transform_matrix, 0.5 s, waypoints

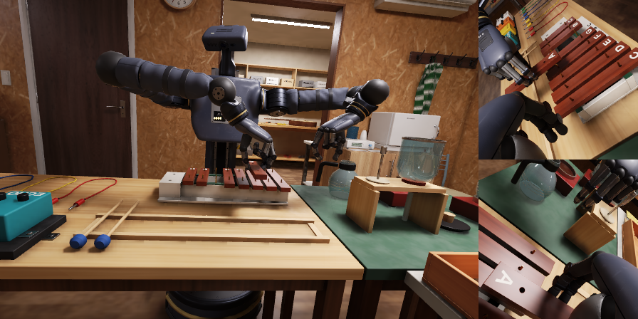R 469 66 136, 1 1 -100, 4 100 1, 26, tips 15 27 124, 24 68 125, 6 68 125, -10 41 57, -22 41 52. L 443 293 170, 0 0 -100, 3 100 0, 37, tips 15 -21 124, 24 -73 126, 6 -73 126, -10 -40 66, -22 -39 59. Camera 1097 -71 287, -97 14 -21, 13 99 7
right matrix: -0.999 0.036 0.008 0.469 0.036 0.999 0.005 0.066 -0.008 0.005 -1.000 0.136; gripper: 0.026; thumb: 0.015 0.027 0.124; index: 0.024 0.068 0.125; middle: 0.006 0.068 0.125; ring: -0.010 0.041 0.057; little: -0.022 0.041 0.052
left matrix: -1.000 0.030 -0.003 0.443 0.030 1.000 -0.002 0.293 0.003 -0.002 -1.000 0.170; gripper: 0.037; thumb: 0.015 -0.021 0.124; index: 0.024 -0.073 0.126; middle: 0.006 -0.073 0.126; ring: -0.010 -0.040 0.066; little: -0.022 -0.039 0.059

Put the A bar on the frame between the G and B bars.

right matrix: -0.999 0.034 -0.002 0.365 0.034 0.999 0.002 -0.031 0.002 0.002 -1.000 0.132; gripper: 0.011; thumb: 0.017 0.043 0.120; index: 0.023 0.060 0.124; middle: 0.006 0.060 0.123; ring: -0.011 0.042 0.056; little: -0.021 0.041 0.051
left matrix: -1.000 0.030 -0.002 0.443 0.030 1.000 -0.001 0.293 0.002 -0.001 -1.000 0.171; thumb: 0.015 -0.020 0.124; middle: 0.006 -0.072 0.126
